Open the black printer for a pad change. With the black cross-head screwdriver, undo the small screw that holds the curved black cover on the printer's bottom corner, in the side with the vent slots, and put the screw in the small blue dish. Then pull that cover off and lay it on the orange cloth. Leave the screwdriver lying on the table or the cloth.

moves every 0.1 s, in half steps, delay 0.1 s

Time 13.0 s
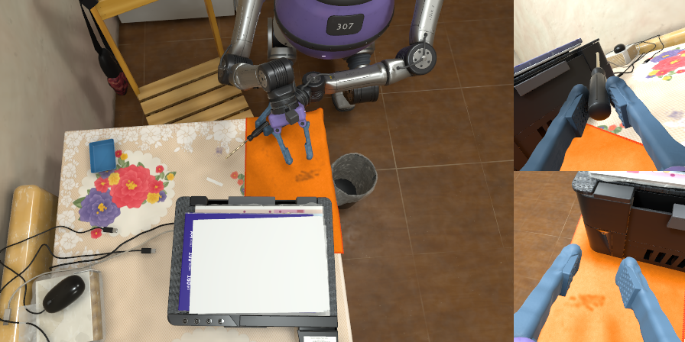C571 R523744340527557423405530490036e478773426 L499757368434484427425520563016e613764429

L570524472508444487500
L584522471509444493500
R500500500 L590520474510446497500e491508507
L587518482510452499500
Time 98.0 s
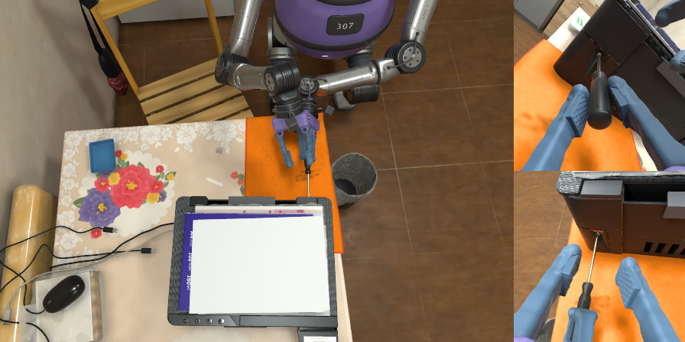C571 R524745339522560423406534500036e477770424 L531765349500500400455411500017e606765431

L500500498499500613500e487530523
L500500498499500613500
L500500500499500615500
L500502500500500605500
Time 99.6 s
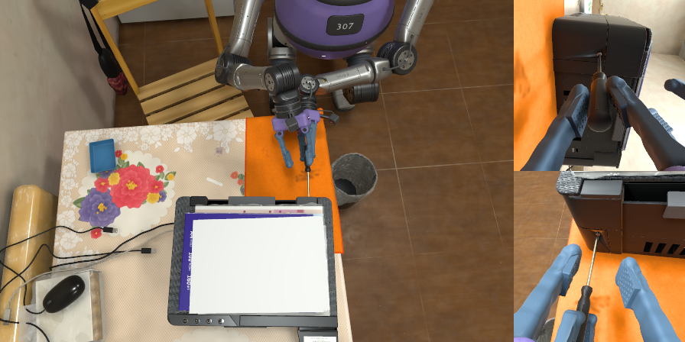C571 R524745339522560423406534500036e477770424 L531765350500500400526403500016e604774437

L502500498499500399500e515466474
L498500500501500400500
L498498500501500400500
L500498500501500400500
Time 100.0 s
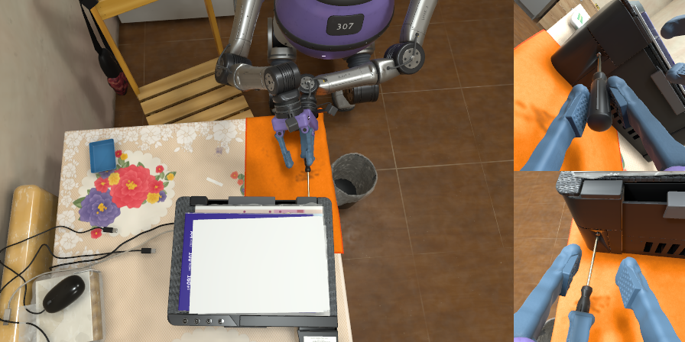C571 R524745339522560423406534500036e477770424 L531765350500500400452412500016e606767432

L500500498499500399500
L498500500499500399500e502456480
L498500500500500397500
L500500500502500398500
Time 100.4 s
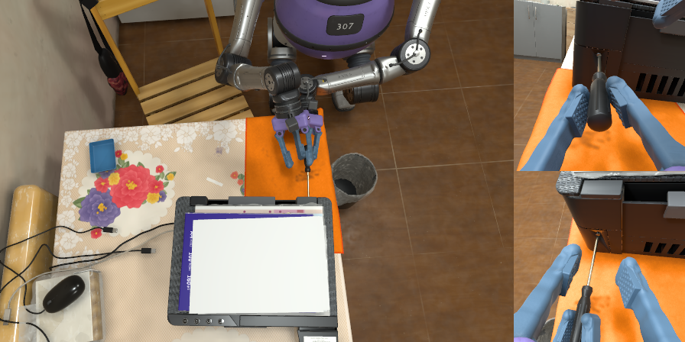C571 R524745339522560423406534500036e477770424 L531765350500499400402480501016e607757427

L500500500501500400500
L498500500501500400500
L498500500501500400500
L500500500499500399500e489450491
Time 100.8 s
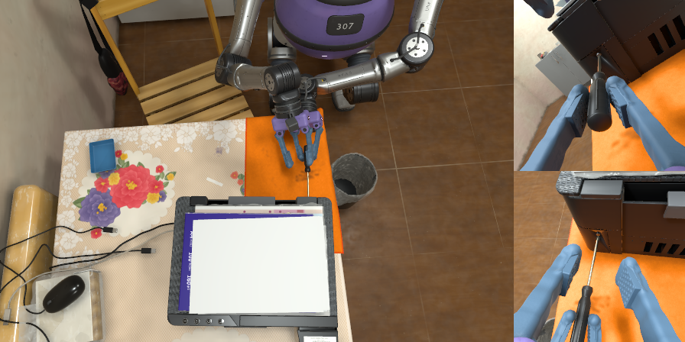C571 R524745339522560423406534500036e477770424 L531765350500500400416554500016e607748424

L500502500501500405500
L498500496501500442500
L499500494
L501500494500500498500
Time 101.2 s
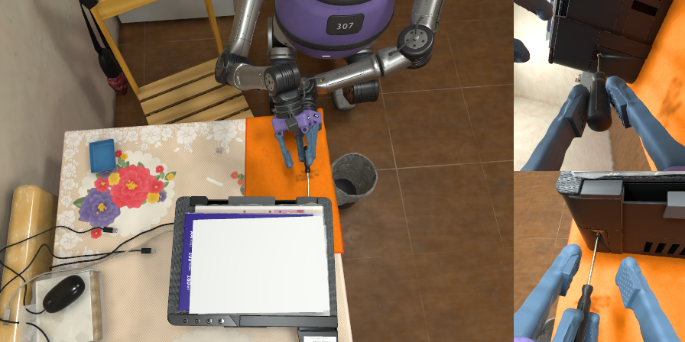C571 R524745339522560423406534500036e477770424 L531765349499500400448586500016e605741424

L501500494
hold
hold
L500500496
L502500500
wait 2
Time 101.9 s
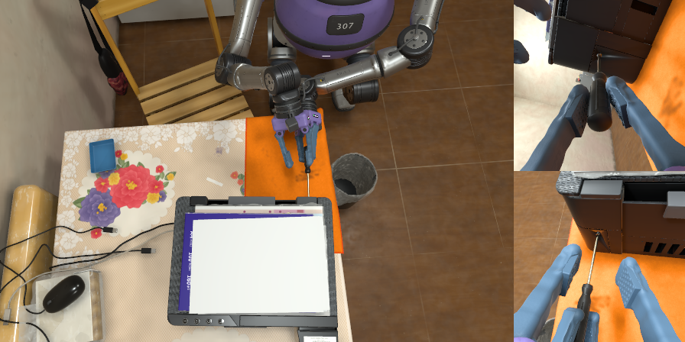C571 R524745339522560423406534500036e477770424 L531766349499500400448586500016e605741424

hold
L498500498
L498500496
L500500496
L500500498
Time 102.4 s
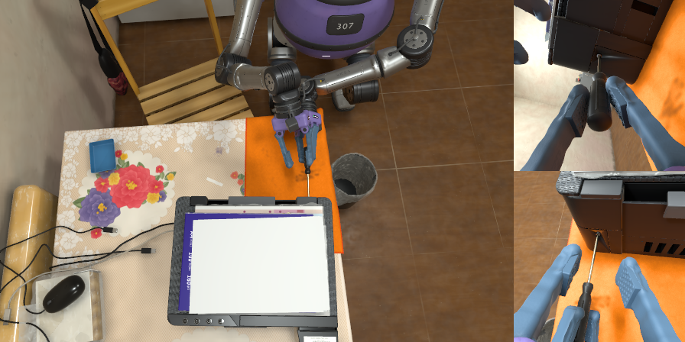C571 R524745339522560423406534500036e477770424 L530765349499500400448586500016e605741424

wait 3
L502500496501500506500
L502500496501500546500
L502502496500500589500
L502502496500500609500
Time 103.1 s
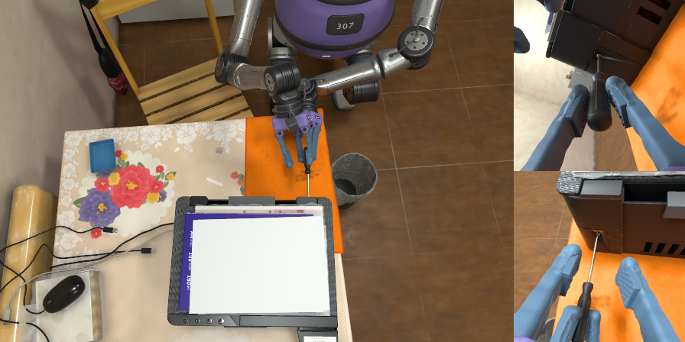C571 R524745339522560423406534500036e477770424 L531765349499500400430571501016e605743424

L502500496499500615500
L502500496499500615500
L502500496499498615500e500542514
L502500496501498615500
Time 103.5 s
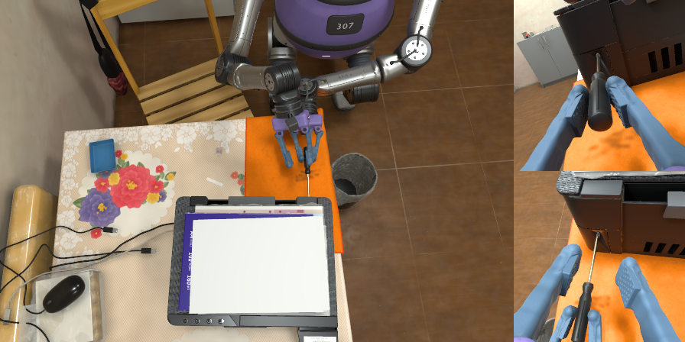C571 R524745339522560423406534500036e477770424 L531766349499500400400496501016e607754426

L502500496501500615500
L502500496499500615500
L502500496499498615500
L502502496501500615500e490536521
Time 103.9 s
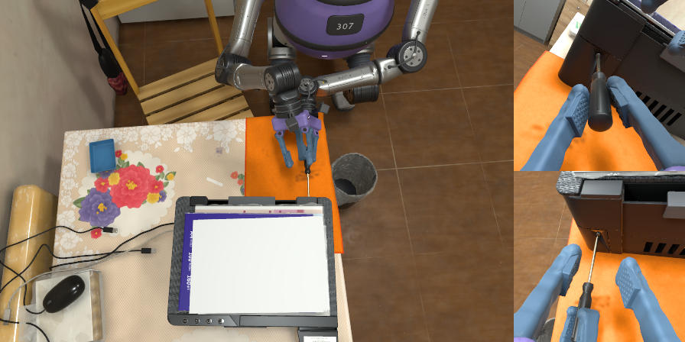C571 R524745339522560423406534500036e477770424 L531765349500499400445416501016e606766432

L502502496501500615500
L500500498501500615500
L500500498501500615500
L500500498499500613500e487526523
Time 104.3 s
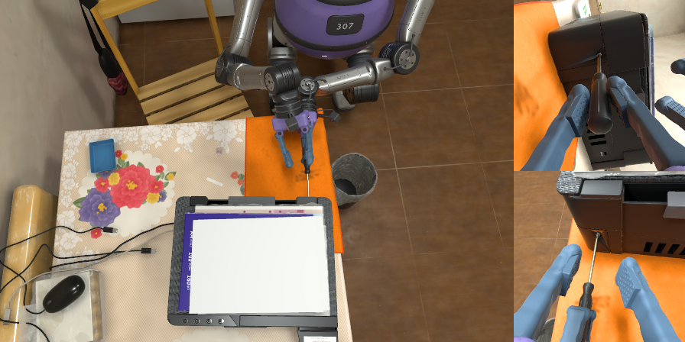C571 R524745339522560423406534500036e477770424 L531766349500500400517402500016e604771435

L500500498500500605500
L500500498500500566500
L500500498499500526500
L500500498499500506500
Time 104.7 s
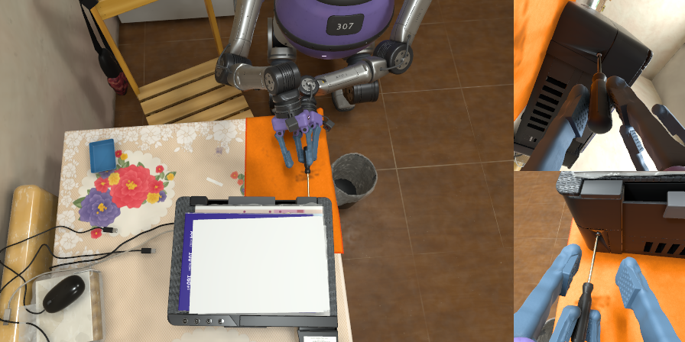C571 R524745339522560423406534500036e477770424 L531766349500500400570429500016e601776440

hold
L500500498500500496500
L502500500501500476500
L502500502501500456500
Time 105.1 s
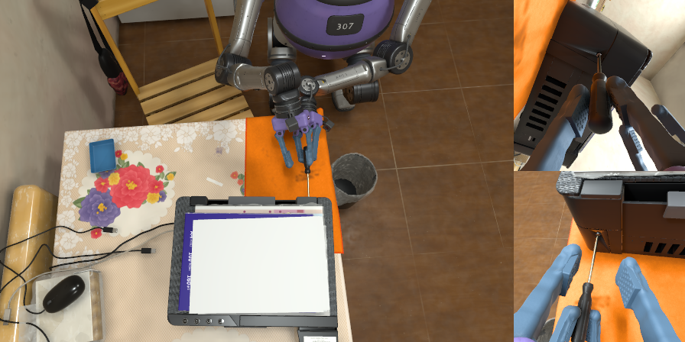C571 R524745339522560423406534500036e477770424 L531766349500500400565424500016e602776440

L500500504501500460500
L499500508500500468500
L499500506500500446500
L502498502500500415500e515474478
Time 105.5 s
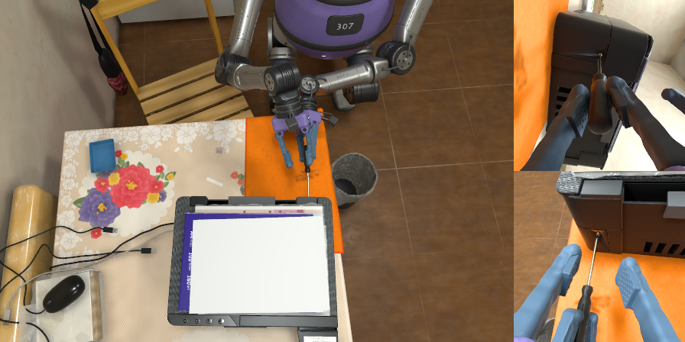C571 R524745339522560423406534500036e477770424 L531766350500500400542409500016e603775439

L500498500499500401500
L500498500499500399500
L500498500501500400500
L500498500502500398500e509462475
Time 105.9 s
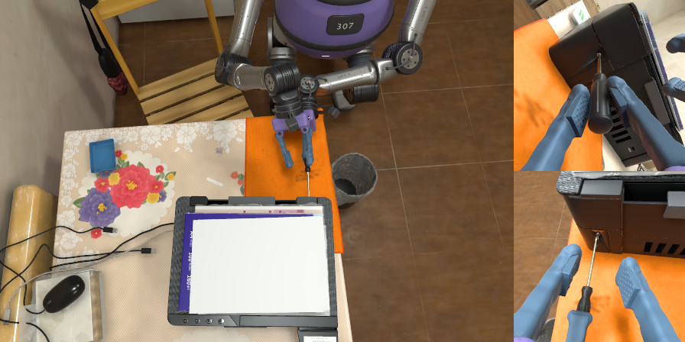C571 R524745339522560423406534500036e477770424 L531765350500499400470405501016e606769434

L500500500500500397500
L498500498499500399500
L498500498501500400500
L498500500501500400500
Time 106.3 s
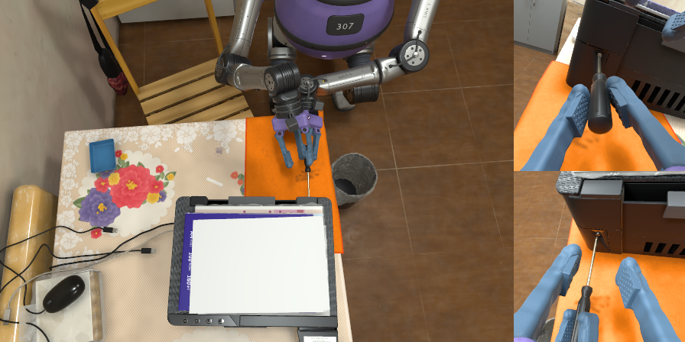C571 R524745339522560423406534500036e477770424 L531765350500500400407462500016e607759428

L500500500499500399500e500454482
L500500500499500399500
L498500500501500400500
L498500502501500400500
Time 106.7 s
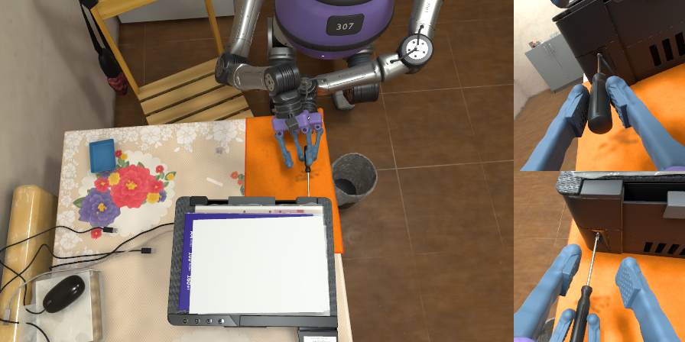C571 R524745339522560423406534500036e477770424 L531766350499499400404528500016e607752425

L498500500501500400500
L498500500501500405500
L500500496501500442500
L501500494500500480500
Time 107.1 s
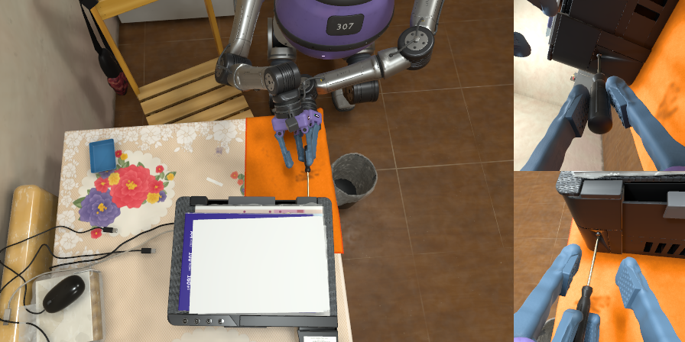C571 R524745339522560423406534500036e477770424 L530765350499500400445584500016e605743424

L501500494
L499500494
hold
hold
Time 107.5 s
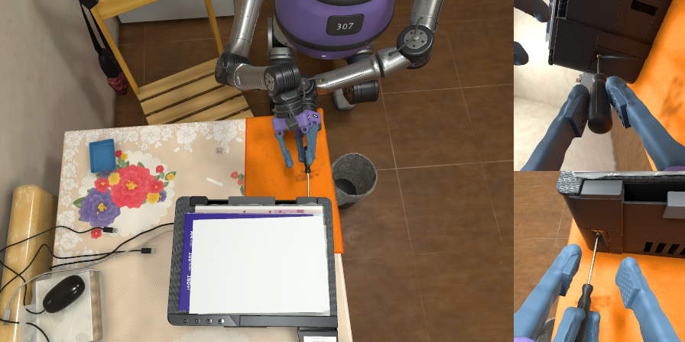C571 R524745339522560423406534500036e477770424 L530765349499500400449586500016e605742424

hold
hold
L500500496
L500500500
hold
hold
L500500498
hold
L500500496
L501500494
hold
hold
L500500496
L500500500
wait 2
L500500498
hold
L500500496
L501500494
hold
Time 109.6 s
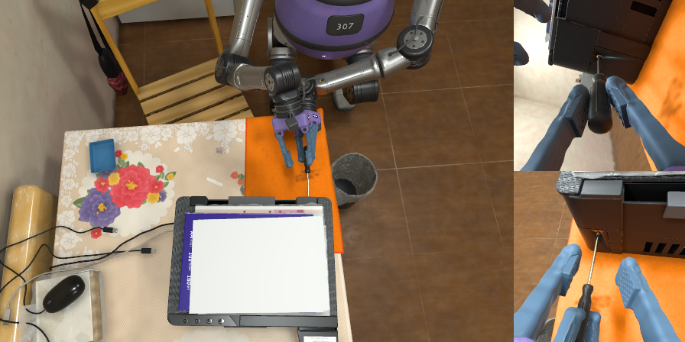C571 R524745339522560423406534500036e477770424 L530765349499500400448586500016e605742424

hold
L500500496
L502500498
L502500500
hold
L500500498
hold
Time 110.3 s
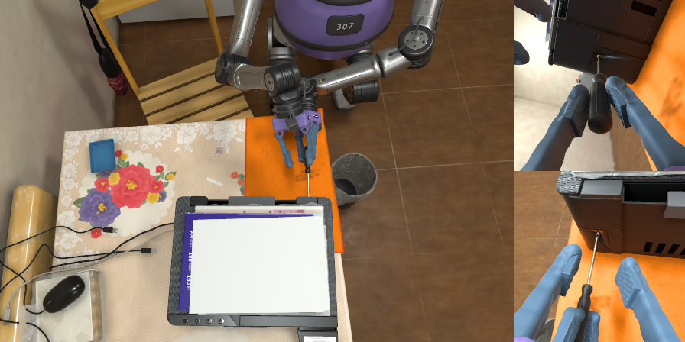C571 R524745339522560423406534500036e477770424 L530765349499500400448586500016e605742424

L498500496
L499502494
hold
hold
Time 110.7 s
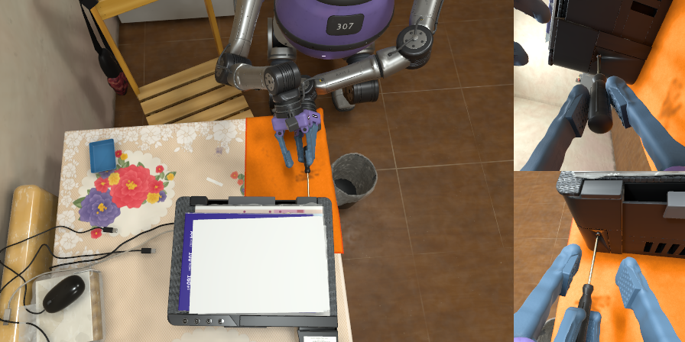C571 R524745339522560423406534500036e477770424 L530765349499500400448586500016e604742424

hold
L500500496
L500500498
L500500500
hold
L500500498
hold
L498500496
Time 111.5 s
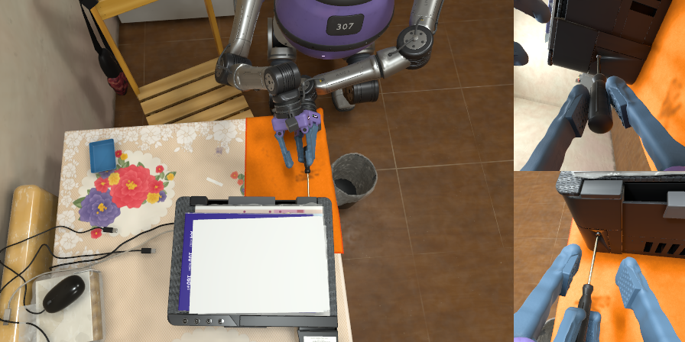C571 R524745339522560423406534500036e477770424 L530766349499500400448586500016e605742424

L498500496
hold
hold
L502500496
hold
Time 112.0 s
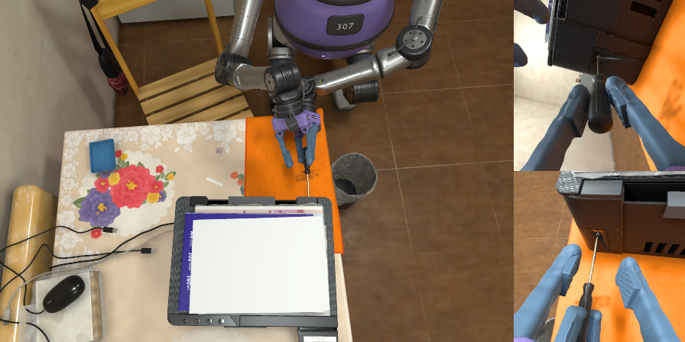C571 R524745339522560423406534500036e477770424 L530766349499500400448586500016e604742424

hold
L504502496
hold
L507500495501498506500
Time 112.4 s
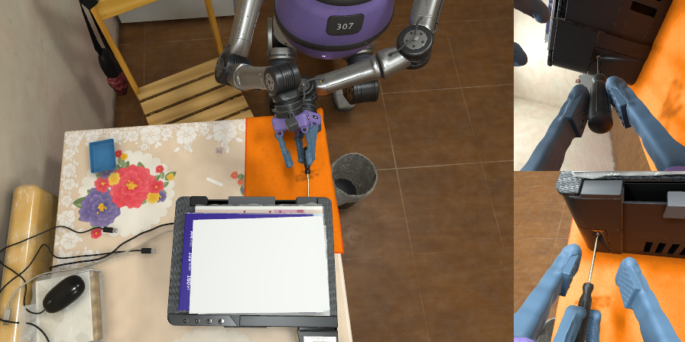C571 R524745339522560423406534500036e477770424 L530766349499500400448586500016e605742424

L504500496501498544500
L504500496501498583500e507532505
L504502496501500601500
L502500496500500607500
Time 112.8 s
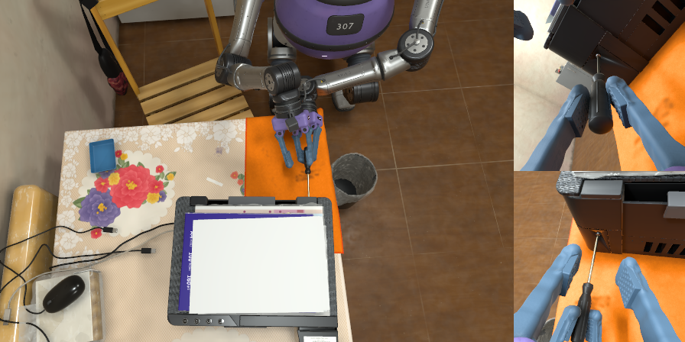C571 R524745339522560423406534500036e477770424 L531766349499500400419558501016e606746424

L502500496500498607500
L502500496500498607500
L502500496498500608500e500540514
L502502496498500606500
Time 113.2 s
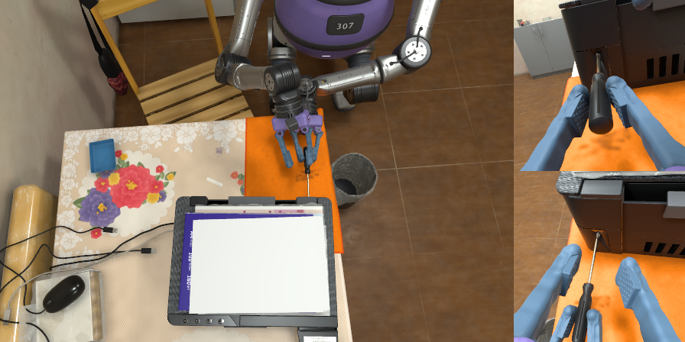C571 R524745339522560423406534500036e477770424 L530766349499500400402483501016e607756427

L502502496500498607500
L502500496500498607500
L502500496500500605500
L502500496500500605500e494530517
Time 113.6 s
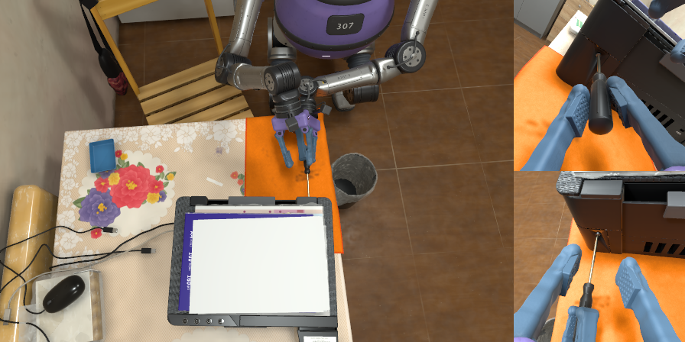C571 R524745339522560423406534500036e477770424 L531766349500500400444417500016e606764431

L502500496500500605500
L500500496501500597500
L500502496501500561500
L502502496499500522500
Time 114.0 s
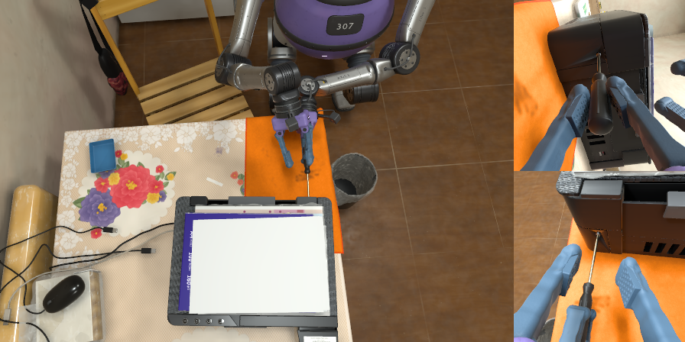C571 R524745339522560423406534500036e477770424 L531765349500500400513401500016e604771435

hold
hold
R508522483500500500494e488494501
R514544465500500500488e488494501
